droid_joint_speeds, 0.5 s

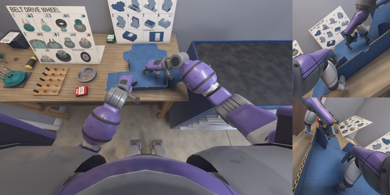R joints 42 27 -44 89 63 -52 -34, 467 -23 24, 9 15 -98, 42 89 17, 44, tips 7 5 123, 15 84 126, 6 43 74, -10 40 66. L joints -1 12 -24 124 -16 -61 28, 379 92 29, 25 -2 -97, -97 5 -25, 16, tips 16 -23 107, 18 -65 105, 6 -44 70, -10 -41 58. Torso joints 524. Base. Head 0 66. Camera 80 1 536, 41 0 -91, 0 -100 0

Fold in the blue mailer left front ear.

[0.00, 0.00, 0.00, 0.01, -0.01, 0.00, 0.01, 0.71, 0.013, 0.009, 0.000, 0.000, 0.000, 0.000, 0.000, 0.000, 0.000, 0.000, 0.000, 0.000, 0.07, 0.05, -0.06, 0.03, 0.07, -0.13, 0.01, 1.00, 0.001, -0.003, -0.001, 0.001, 0.003, 0.001, -0.001, -0.002, -0.008, 0.000, -0.002, -0.003, -0.001, 0.000, -0.001, -0.001, 0.00, 0.00]
